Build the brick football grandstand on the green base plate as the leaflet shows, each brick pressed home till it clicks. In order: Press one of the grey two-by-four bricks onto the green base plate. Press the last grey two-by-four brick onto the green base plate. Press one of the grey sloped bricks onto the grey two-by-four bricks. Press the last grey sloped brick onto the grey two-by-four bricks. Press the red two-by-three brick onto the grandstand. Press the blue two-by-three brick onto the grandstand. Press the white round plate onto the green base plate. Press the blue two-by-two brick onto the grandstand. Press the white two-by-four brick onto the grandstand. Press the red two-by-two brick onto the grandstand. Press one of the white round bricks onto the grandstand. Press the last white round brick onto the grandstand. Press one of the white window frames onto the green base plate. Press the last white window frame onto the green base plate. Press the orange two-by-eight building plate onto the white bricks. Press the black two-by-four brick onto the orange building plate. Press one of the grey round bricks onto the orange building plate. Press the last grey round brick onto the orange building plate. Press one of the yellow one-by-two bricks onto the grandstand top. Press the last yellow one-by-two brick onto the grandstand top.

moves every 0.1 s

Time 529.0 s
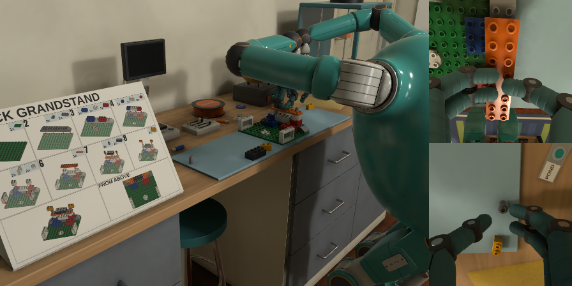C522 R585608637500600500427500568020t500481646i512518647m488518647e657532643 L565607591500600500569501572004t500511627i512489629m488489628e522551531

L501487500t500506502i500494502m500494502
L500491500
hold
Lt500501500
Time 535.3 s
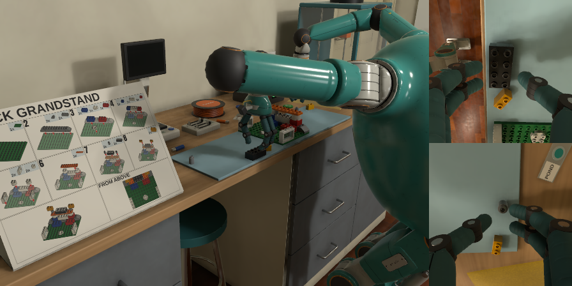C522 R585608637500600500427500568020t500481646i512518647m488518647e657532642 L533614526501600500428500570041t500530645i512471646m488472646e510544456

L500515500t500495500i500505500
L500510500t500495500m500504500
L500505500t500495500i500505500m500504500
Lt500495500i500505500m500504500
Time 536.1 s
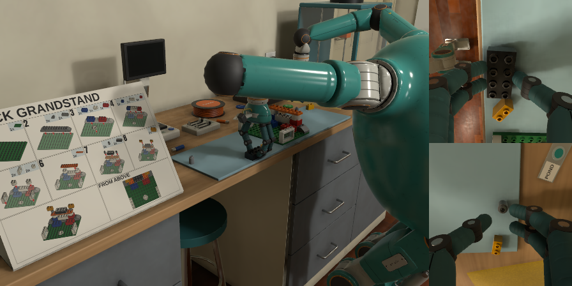C522 R585608637500600500427500568020t500481646i512518647m488518647e657532642 L533618526501600500428500570028t500522645i512478647m488477646e509546457

Lt500484494i500513496m500512497
Lt500484494i500513496m500513497
L500499500
L500490500m500512496
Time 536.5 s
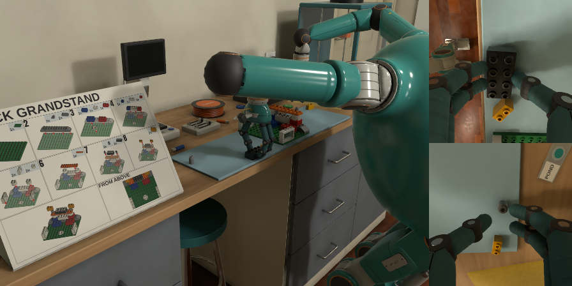C522 R585608637500600500427500568020t500481646i512518647m488518647e657532642 L533618526501600500428501570026t500521645i512478646m488478647e509546456

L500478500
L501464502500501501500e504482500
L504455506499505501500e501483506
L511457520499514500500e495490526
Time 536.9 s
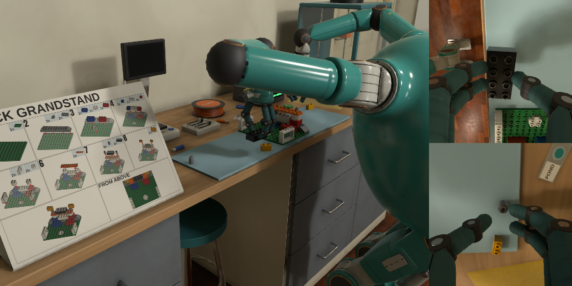C522 R585608637500600500427500568020t500481646i512518647m488518647e657532642 L534602528500600500432500574026t500521645i512478646m488478646e510540457

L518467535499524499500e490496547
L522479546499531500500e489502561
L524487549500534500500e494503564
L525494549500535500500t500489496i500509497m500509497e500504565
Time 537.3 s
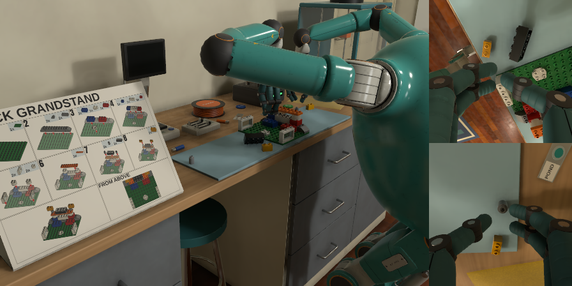C522 R585608637500600500427500568020t500481646i512518647m488518647e657532642 L544593548500600499472501596001t500507640i512489643m488488643e506540480

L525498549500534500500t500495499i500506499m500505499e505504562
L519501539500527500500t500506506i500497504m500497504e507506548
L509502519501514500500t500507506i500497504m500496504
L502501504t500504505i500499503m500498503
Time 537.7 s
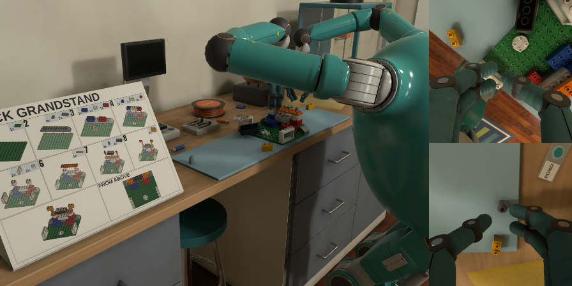C522 R585608637500600500427500568020t500481646i512518647m488518647e657531642 L550594561500600499504501600006t500511645i512488646m488487646e508542500

Lt500498502i500503501m500503501
Lt500496500i500505500
Lt500495500i500505500m500504500
L500499500t500508500i500494500m500496500
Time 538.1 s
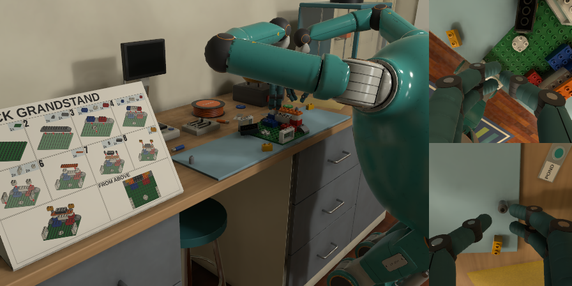C522 R585608637500600500427500568020t500481646i512518647m488518647e657531642 L550594561500600500504500600000t500507646i512493647m488491646e508542500

L500495500t500517500i500484500m500486500
L500491500t500522500i500479500m500481500
L500487500
L500486500
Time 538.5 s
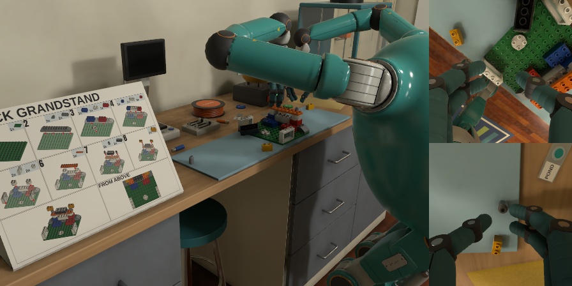C522 R585608637500600500427500568020t500481646i512518647m488518647e657531642 L550589561500600500504500600038t500528646i512473647m488473647e508540500

L500488500
L500491500
hold
hold
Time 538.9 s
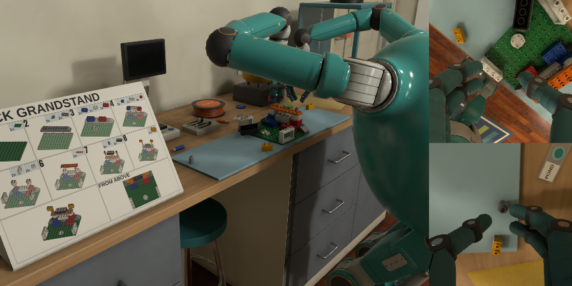C522 R585608637500600500427500568020t500481646i512518647m488518647e657531642 L550586561500600500504500600041t500530646i512471647m488471647e509538500

L500500500
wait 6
L501492499
L503483499
L504474500
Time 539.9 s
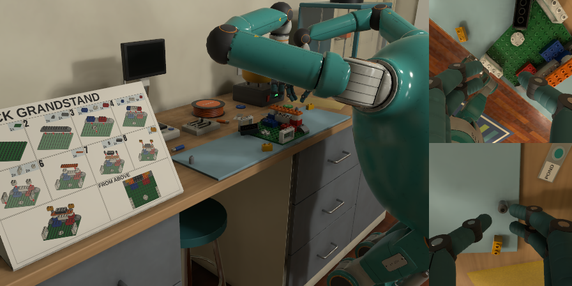C522 R584608637500600500427500568020t500481646i512518647m488518647e657531642 L551581560500600500504500600042t500530646i512471647m488471647e509537500

L505470500
L505474499
L503482499
L502490500
